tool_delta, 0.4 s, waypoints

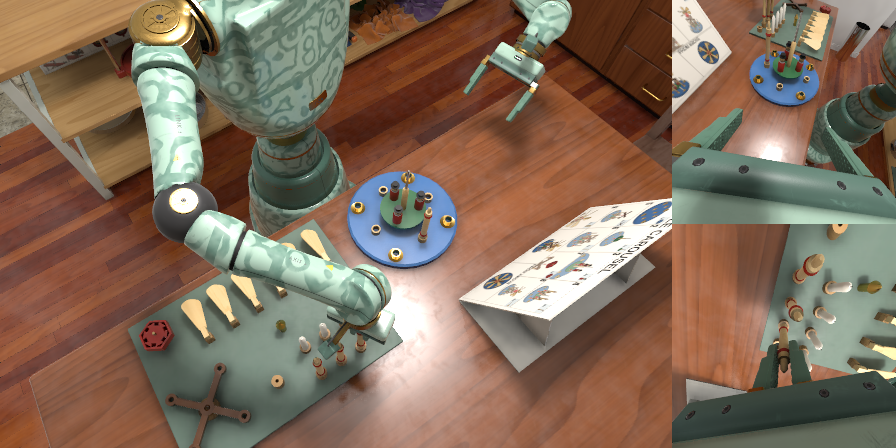R 3 876 238, -1 100 0, -89 0 45, 16. L 314 820 752, -56 63 -54, -69 0 72, 110. Base. Camera 1765, -4 88 48, 100 5 0

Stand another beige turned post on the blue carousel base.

R465499396500500500484 L500500500
